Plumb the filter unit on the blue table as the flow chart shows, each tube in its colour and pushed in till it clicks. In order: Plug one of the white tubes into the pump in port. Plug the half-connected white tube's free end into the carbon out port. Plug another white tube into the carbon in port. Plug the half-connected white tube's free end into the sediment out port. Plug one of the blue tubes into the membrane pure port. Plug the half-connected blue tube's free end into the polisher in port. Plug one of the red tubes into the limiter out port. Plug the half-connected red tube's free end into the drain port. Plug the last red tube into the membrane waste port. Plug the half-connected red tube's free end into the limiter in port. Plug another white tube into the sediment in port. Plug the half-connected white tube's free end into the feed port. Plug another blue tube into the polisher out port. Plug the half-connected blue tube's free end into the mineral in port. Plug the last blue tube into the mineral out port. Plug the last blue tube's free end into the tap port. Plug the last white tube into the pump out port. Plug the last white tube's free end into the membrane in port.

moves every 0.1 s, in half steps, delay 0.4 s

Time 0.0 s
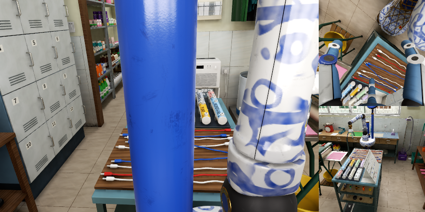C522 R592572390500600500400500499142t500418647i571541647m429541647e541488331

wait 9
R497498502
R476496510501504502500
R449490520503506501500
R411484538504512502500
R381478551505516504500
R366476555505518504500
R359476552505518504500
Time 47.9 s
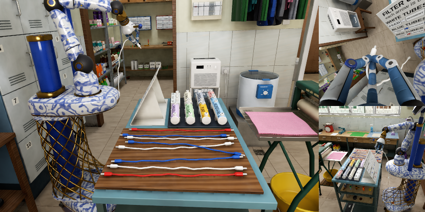C522 R458534620531578555426556462000t500492648i505503647m492506648e359478572

B500511500
B500510500
B500511500
B500511500
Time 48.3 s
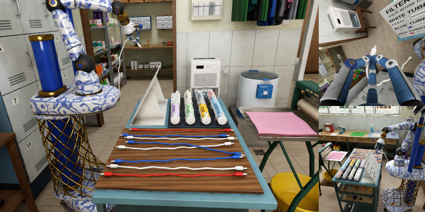C522 R459534624531578555426556462000t500492648i505503647m492506648e360478576

B500510500
B500509500
B500509500
B500508500
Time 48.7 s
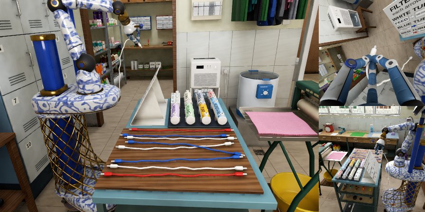C522 R459534628531578555426556462000t500492648i505503647m492506648e360478580

B500507500
B500505500
B500504500
B500503500
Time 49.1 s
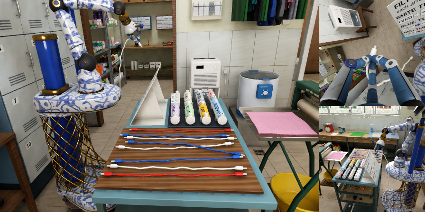C522 R459534632531578555426556462000t500492648i505503647m492506648e360478584

B500502500
hold
B500501500
B500502500
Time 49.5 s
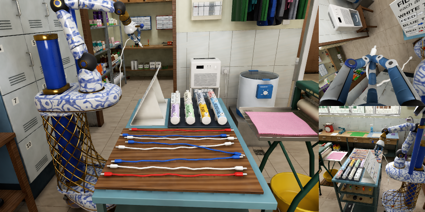C522 R460534635531578555426556462000t500492648i505503647m492506648e360478587

B500503500
B500504500
B500506500
B500507500
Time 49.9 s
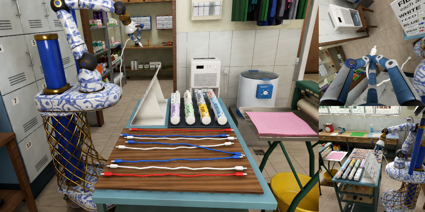C522 R460534635531578555426556462000t500492648i505503647m492506648e360478587

B500508500
B500508500
B500509500
B500510500
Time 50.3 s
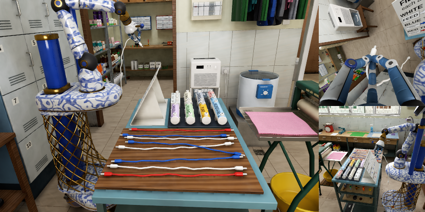C522 R460534637531578555426556462000t500492648i505503647m492506648e361478589

B500511500
B500511500
B500511500
B500511500
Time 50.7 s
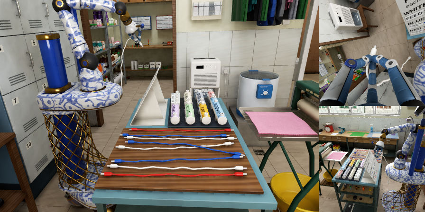C522 R460534640531578555426556462000t500492648i505503647m492506648e361478593

B500511500
B500510500
B500510500
B500509500
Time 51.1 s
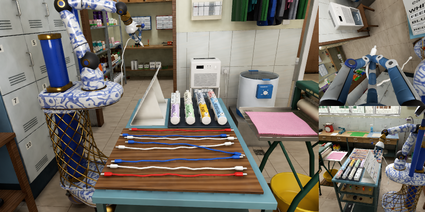C522 R460534645531578555426556462000t500492648i505503647m492506648e361478597

B500509500
B500508500
B500507500
B500506500
